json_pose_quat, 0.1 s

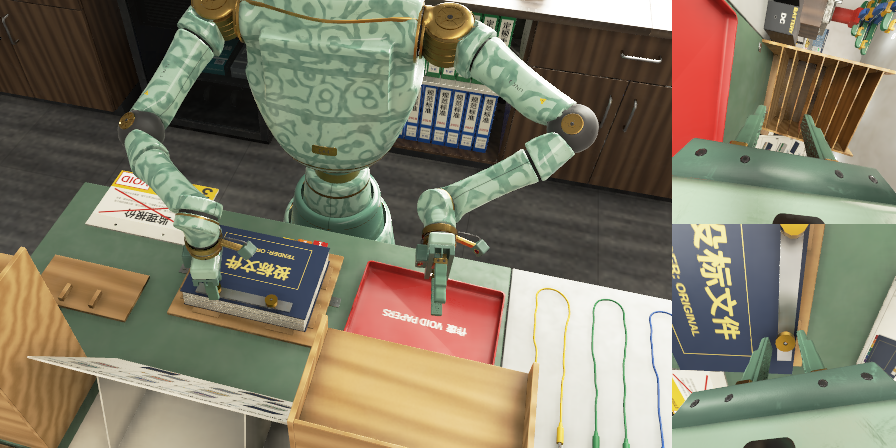R 542 -142 79, 0 0 -100, 97 23 0, 36. L 540 300 144, 97 10 -20, 20 1 98, 50. Base. Camera 1254 255 1147, -65 -13 -75, -20 98 0
{"right": {"position": [0.542, -0.142, 0.079], "rotation": [0.000, -0.622, -0.783, 0.002], "gripper": 0.036}, "left": {"position": [0.540, 0.300, 0.144], "rotation": [0.421, 0.522, 0.572, 0.472], "gripper": 0.050}, "base": [0.000, 0.000, 0.000]}

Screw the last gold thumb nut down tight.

{"right": {"position": [0.542, -0.141, 0.080], "rotation": [0.000, -0.532, -0.847, 0.003]}, "left": {"position": [0.541, 0.301, 0.143]}}
